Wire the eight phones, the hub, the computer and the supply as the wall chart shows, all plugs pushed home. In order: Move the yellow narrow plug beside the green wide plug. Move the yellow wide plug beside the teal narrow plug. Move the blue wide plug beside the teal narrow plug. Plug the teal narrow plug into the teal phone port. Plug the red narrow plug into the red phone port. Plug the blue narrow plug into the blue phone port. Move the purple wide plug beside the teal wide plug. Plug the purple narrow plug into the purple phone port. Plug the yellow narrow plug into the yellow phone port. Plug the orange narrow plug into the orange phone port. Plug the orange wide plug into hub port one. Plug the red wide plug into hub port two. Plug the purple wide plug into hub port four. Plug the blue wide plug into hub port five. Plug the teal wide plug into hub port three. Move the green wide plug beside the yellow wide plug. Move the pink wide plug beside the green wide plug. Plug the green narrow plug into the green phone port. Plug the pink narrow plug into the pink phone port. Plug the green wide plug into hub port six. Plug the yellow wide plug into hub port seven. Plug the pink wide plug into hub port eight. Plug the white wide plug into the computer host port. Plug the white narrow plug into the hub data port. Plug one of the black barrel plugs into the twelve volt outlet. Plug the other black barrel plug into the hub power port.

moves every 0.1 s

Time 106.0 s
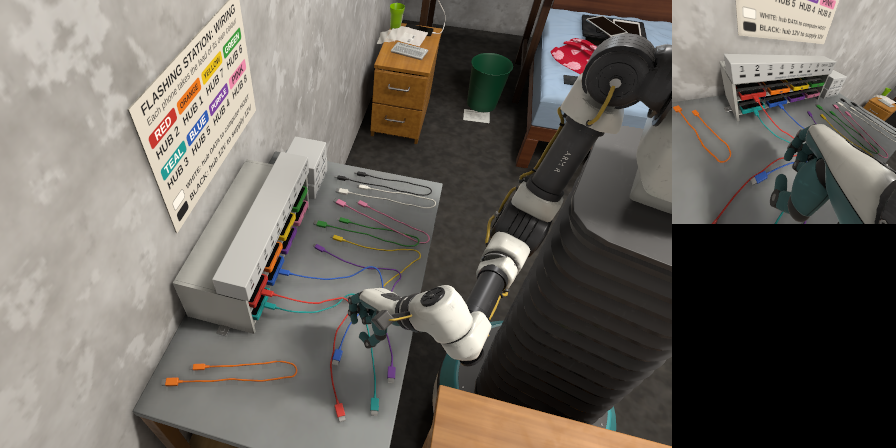C550 R508718362460590483459499591011t517528607i518565608m507543574r490540566l479539560e591690405

R501498500
hold
hold
hold
B500499497
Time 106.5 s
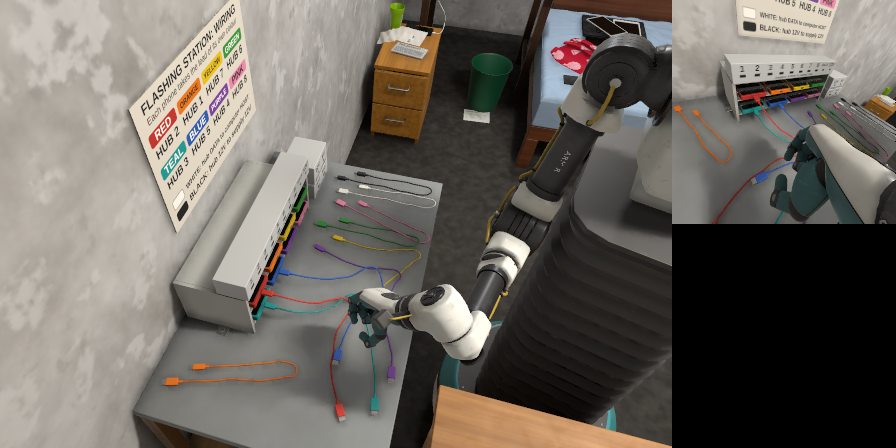C550 R508718362460590482459500591011t517528607i518565608m507543574r490540566l479539560e591690405

B502497487
B504493472
B506489458
B507486447
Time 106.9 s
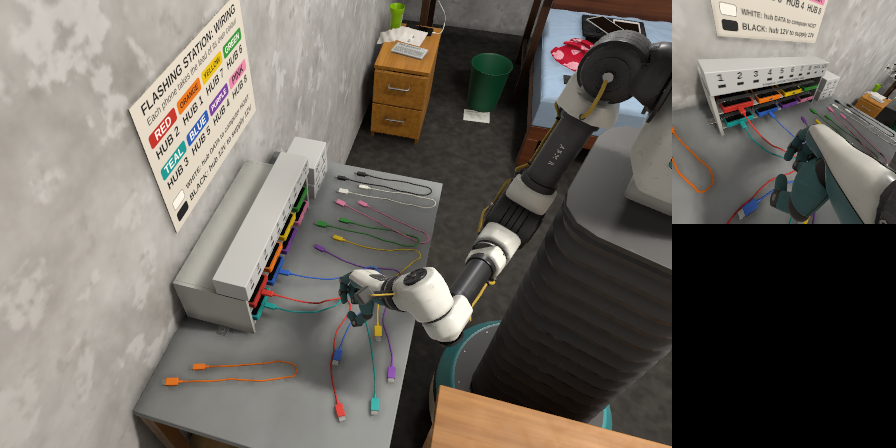C550 R502718377458590486468499595011t517528607i518565608m507543574r490540566l479539560e589690410

B509484437
B509482431
B509481428
B509481429
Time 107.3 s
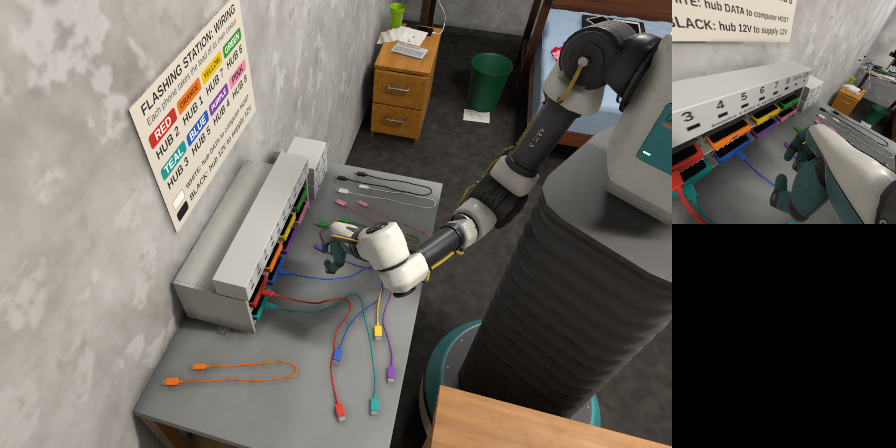C550 R492718406457590494486500599011t517528607i518565608m507543574r490540566l479539560e584690424

B509483432
B508484438
B507486447
B506489458
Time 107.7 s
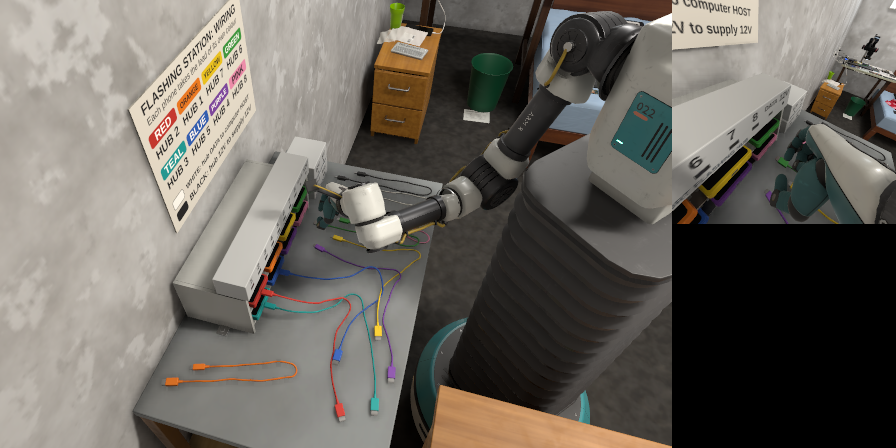C550 R488718437457590502504500600011t517528607i518565608m507543574r490540566l479539560e582690437

B504493472
B502497488
hold
hold
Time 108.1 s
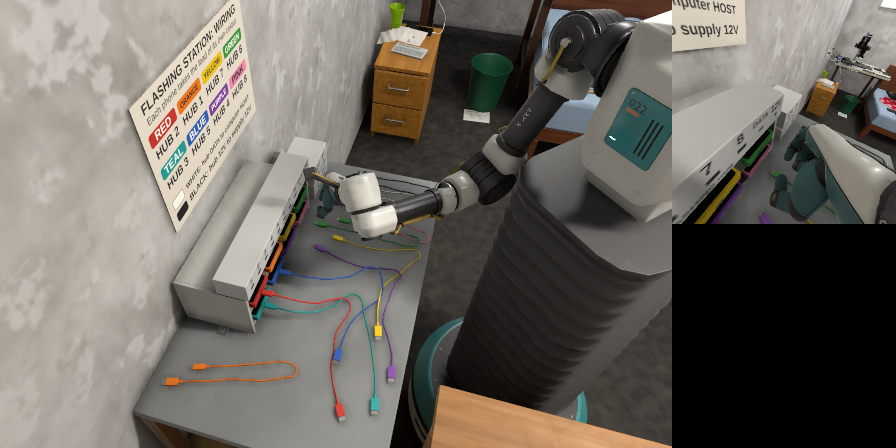C550 R488718445457590505509500600011t517528607i518565608m507543574r490540566l479539560e582690441

hold
hold
R503503496500504500500
R506508489500508500500
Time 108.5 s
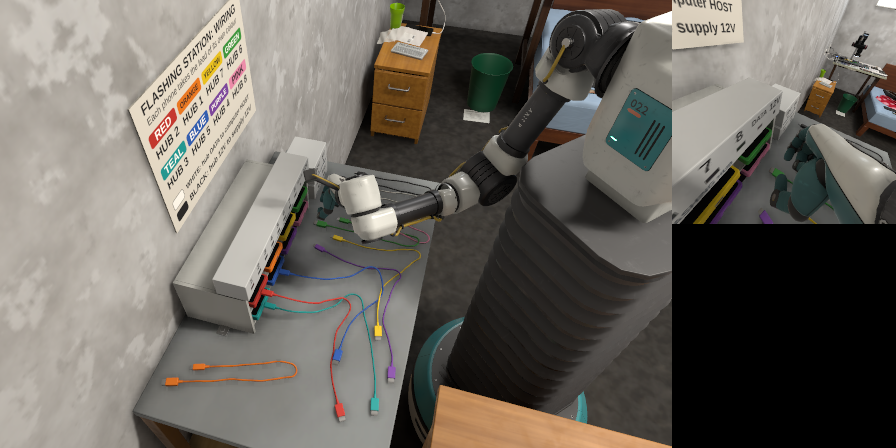C550 R489719444457590505512500599011t517528607i518565608m507543574r490540566l479539560e582690440

R509514482500512500500
R512518478500516500500
R513520475500519500500
R513521475500519500500
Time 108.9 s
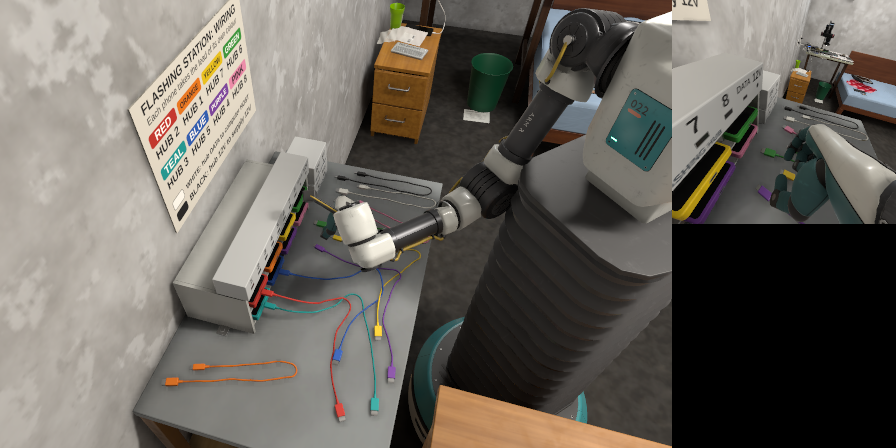C550 R493727435459590516536500593011t517528607i518565608m507543574r490540566l479539560e580688429

R511520477500518500500
R510517481500515500500
R508511486500511500500
R507507490500508500500
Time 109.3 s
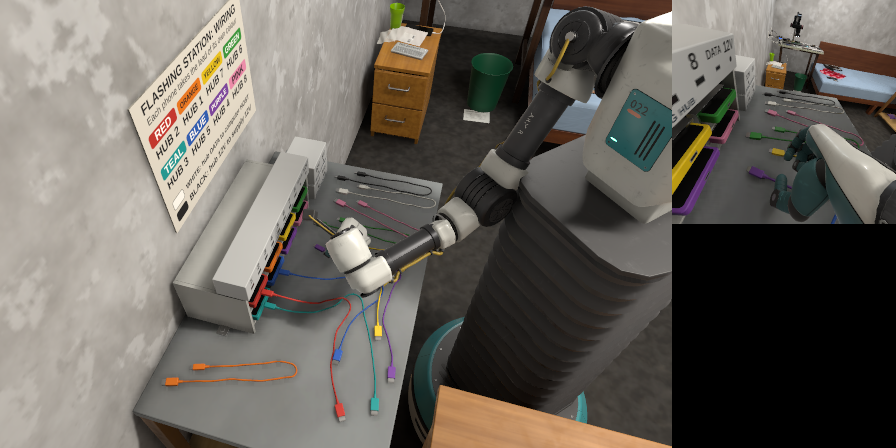C550 R497734428463590524554499584011t517528607i518565608m507543574r490540566l479539560e575684421

R504502495
R502500498
hold
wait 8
R502498501
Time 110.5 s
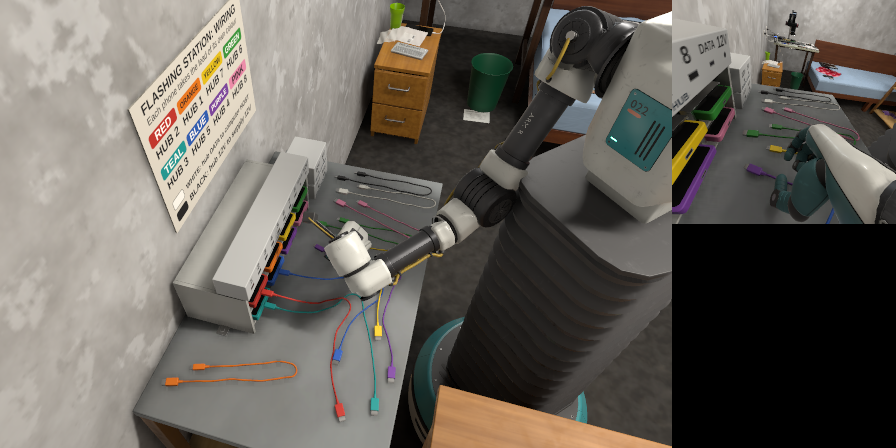C550 R498735427464590525556500583011t517528607i518565608m507543574r490540566l479539560e575683420

hold
hold
hold
R496505502
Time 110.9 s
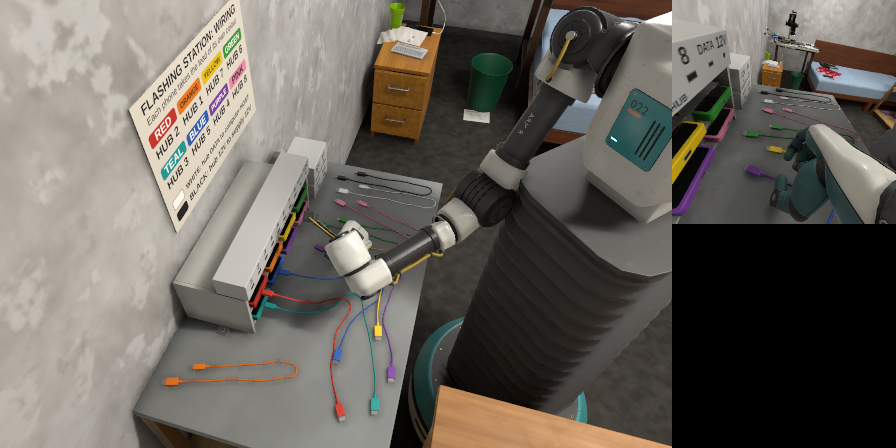C550 R498735428464590525556500583011t517528607i518565608m507543574r490540566l479539560e575684420

R490511505499500500500
R488516506
R489517506
R493515503
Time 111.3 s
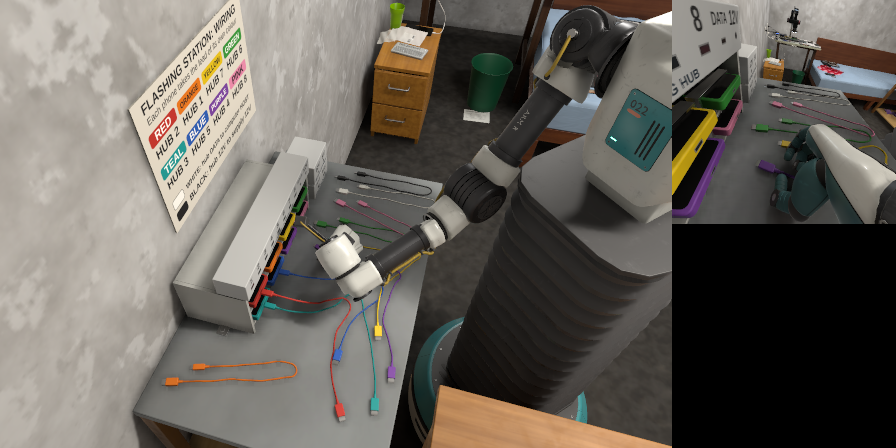C550 R493742430464590524556500583011t517528607i518565608m507543574r490540566l479539560e569681420

R497510501
R500504500
hold
hold
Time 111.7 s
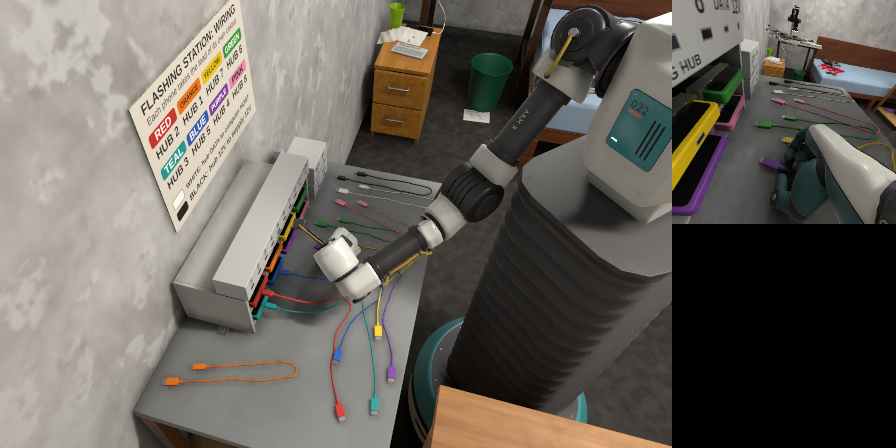C550 R492745430464590524556500583010t518529606i518565608m507543574r490540566l479539560e567680420

hold
hold
Rt500501500
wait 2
R501500500t500505500i500495500
hold
R501500500
Ri501496500
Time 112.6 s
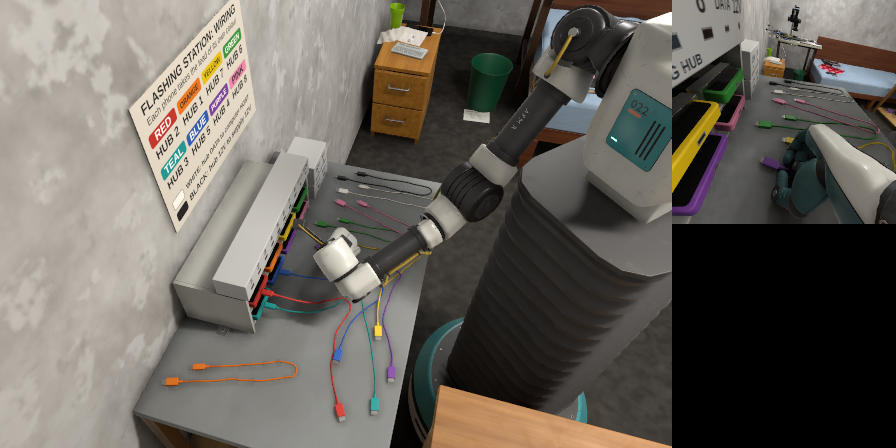C550 R492745430464590524556500583004t518533606i518561607m507543574r490540566l479539560e567679420

Ri500496500
Rt499502500i500496500
Rt499503501i500496501
Ri500496501
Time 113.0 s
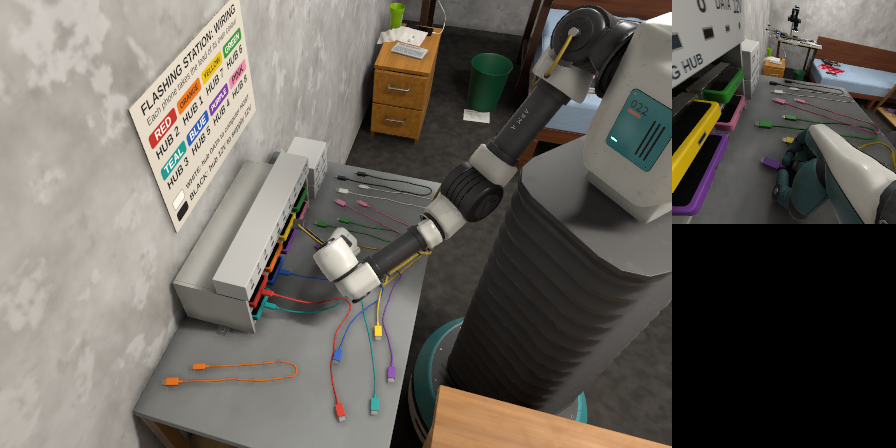C550 R492745430464590524556500583000t518535606i519556607m507543574r490540566l479539560e567679420

Rt500503500i501496500
Rt500503500i501496500
Rt500503500i500499500
Rt500503498i500496498m499501499r500500499l500500499
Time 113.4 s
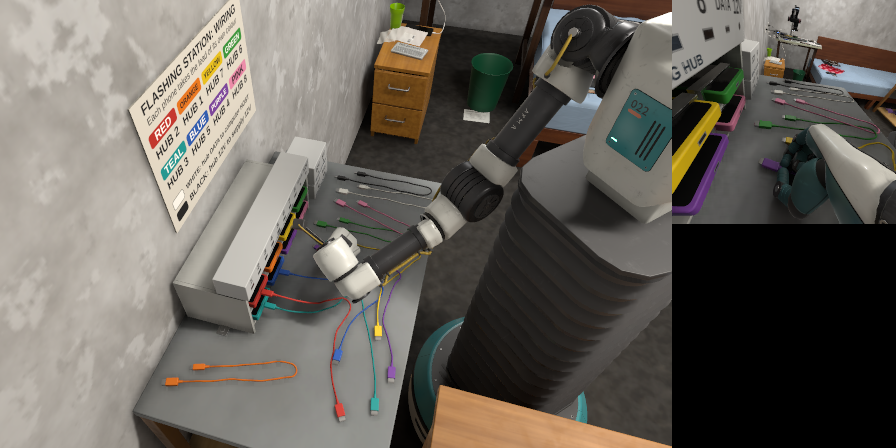C550 R492745430464590524556500583000t518537606i519553608m507543574r490540566l479539560e567679420

Rt500504498i501494497m500501498r500500498l500500498
Rt500505497m500500497r500500497l500500497
Ri501494496m500500497
Rt500507497i501493496r500501498
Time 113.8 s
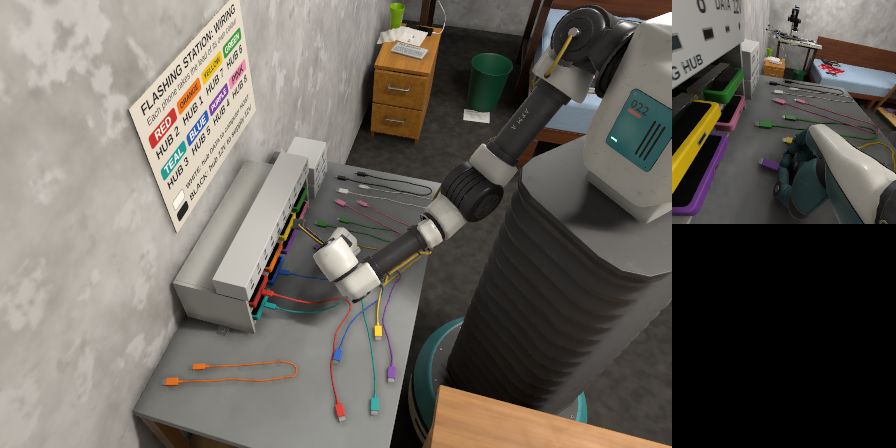C550 R492745430464590524556500583000t518537606i519552608m506544571r490540563l478539557e567679420

hold
Rt501508496i502492495m500500498r500500498l500501499
hold
Rt501509495i502491494r500500499l501501499
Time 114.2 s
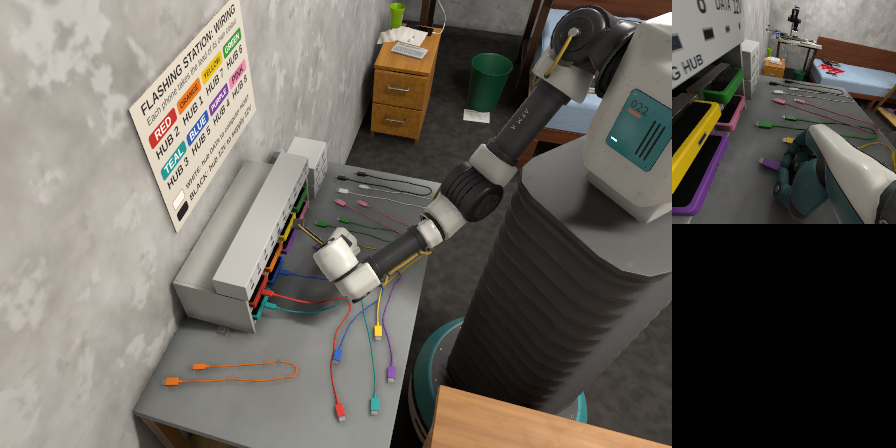C550 R492745430464590524556500583000t518537606i519552608m506544569r490541561l478540556e567679420

hold
Rt501511494i502490493m500500499r500501499l500500499
hold
Rt501512494i502488493m500500499l500500499
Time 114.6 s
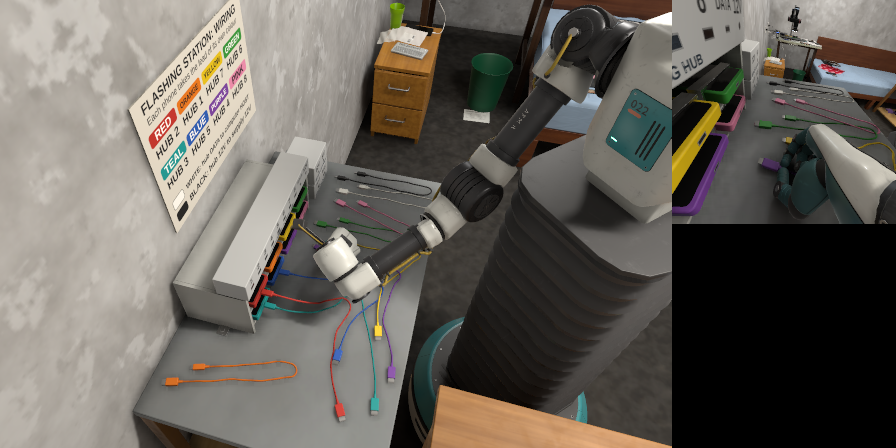C550 R492745430464590524556500583000t518537606i520552608m507544568r490542560l478540555e567679420

hold
R501498499t501513492i502487491m500500499r499500499l500500499
R501495500
R501490500t502515491i503486490m500500499r500500499
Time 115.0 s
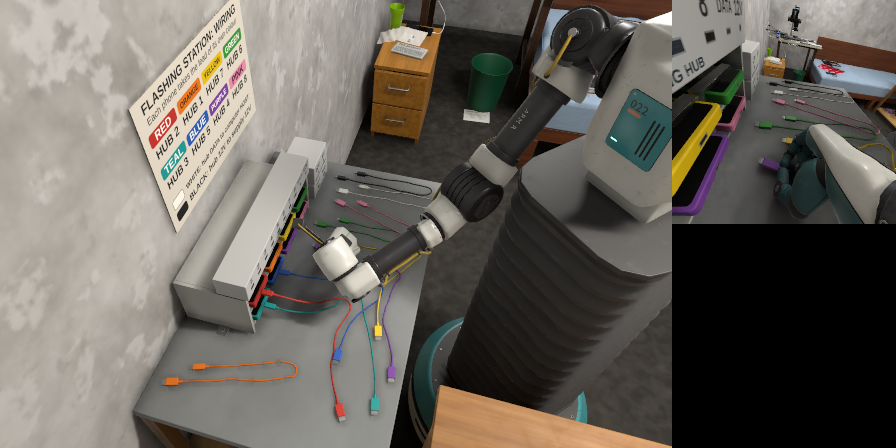C550 R492744430464590524556500583000t518537606i519552608m507544567r490542559l478540554e567680420

R502485500m500501498r500501498l500501499
R502484499t501511494i502489493m500500497l501501498
R502487499t501510495i502490494m500501497r500501498
R501490500r500501498l500501498
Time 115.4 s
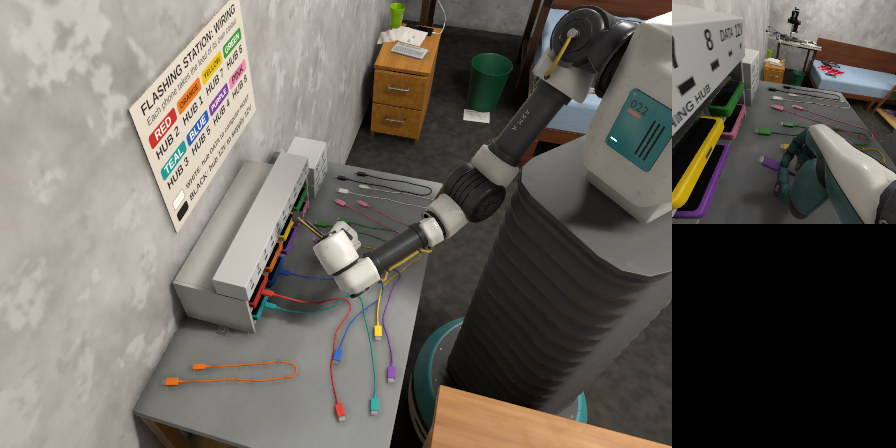C550 R492739430464590524556500583000t518537607i519552609m507545563r490543557l479541552e569681420

Ri502490493
hold
hold
hold
R500497499500497500500
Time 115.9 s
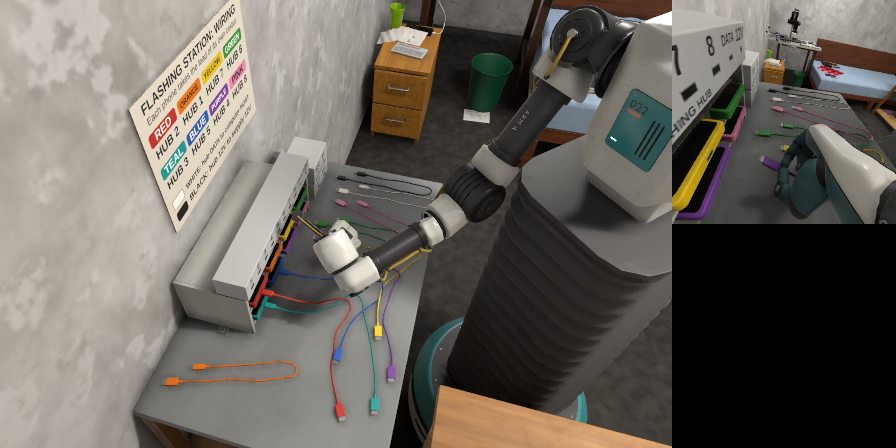C550 R492738430464590524556500583000t517537607i519552609m507545563r490543556l478542551e569681421

R499497498500494499500
R499496497499492498500
R500496497498491498500
R500495497499490498500
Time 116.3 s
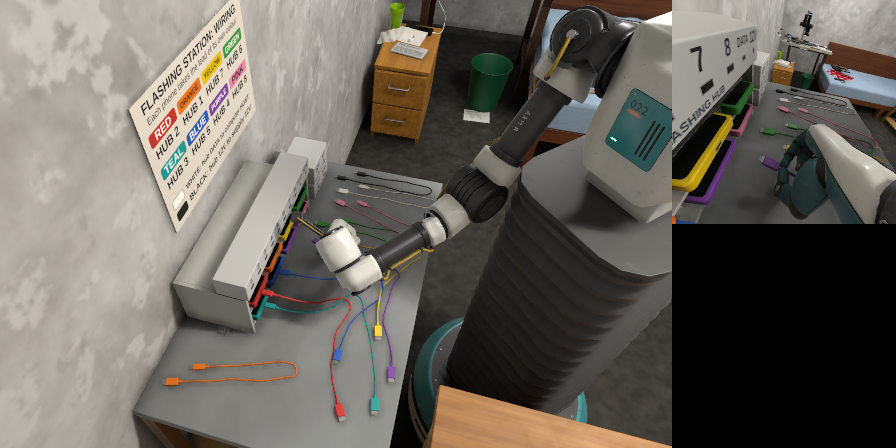C550 R491737429464591519546500589000t517537607i519552609m507545563r490543556l478542551e571682422

R499495496499490498500
R497495497499490498500
R495496498499491498500
R492496500500494498500
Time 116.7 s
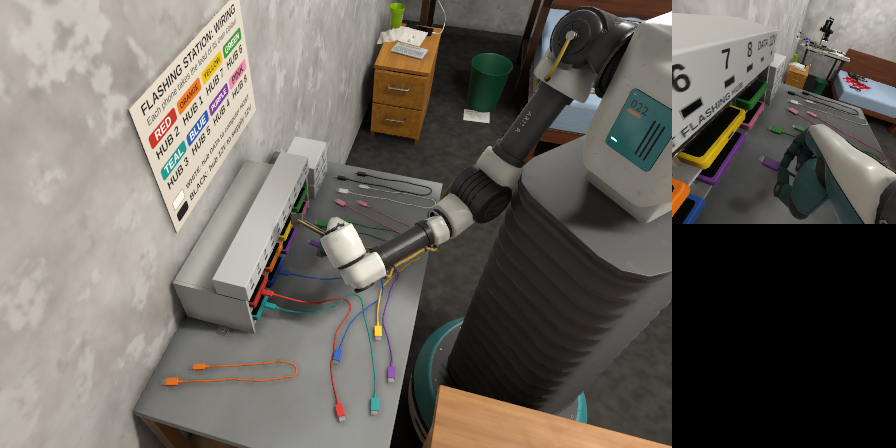C550 R489736428465593512533500594000t517537607i519552609m507545563r490543556l478542551e573684423

R490497501500497499500
R493498501
hold
hold
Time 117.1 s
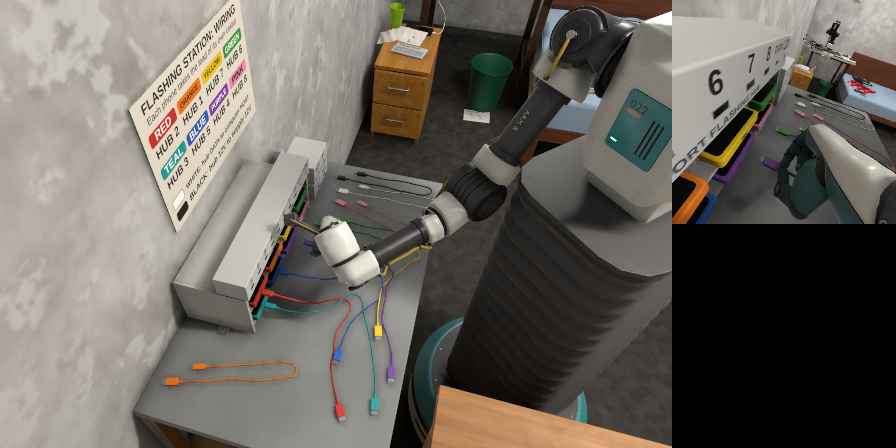C550 R486736428465593511531500595000t517537607i519552609m507545563r490543556l478542551e570682423

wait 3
R501498500
hold
hold
R499498500499499498500
